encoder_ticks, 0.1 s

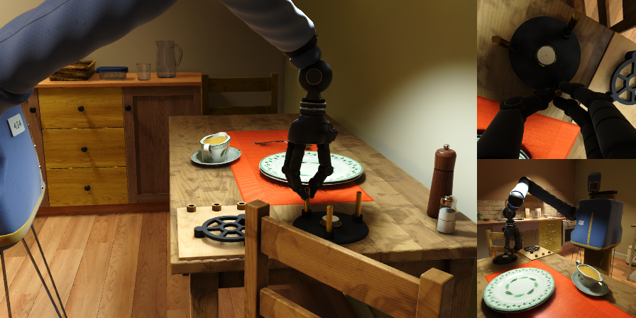R joints 123 21 -129 94 -70 30 -40, 808 -161 825, -7 -10 -99, -96 -26 9, 0, tips 0 -12 177, 15 13 178, -15 5 176. Torso joints 454. Base. Camera 430 -1298 1254, 18 94 -29, 98 -18 1
3449,2287,575,3118,1256,2389,1595,0,0,-12,177,15,13,178,-15,5,176,454,0,0,2048

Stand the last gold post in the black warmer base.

3448,2287,574,3117,1256,2389,1594,0,0,-13,176,15,14,178,-15,4,176,454,0,0,2048
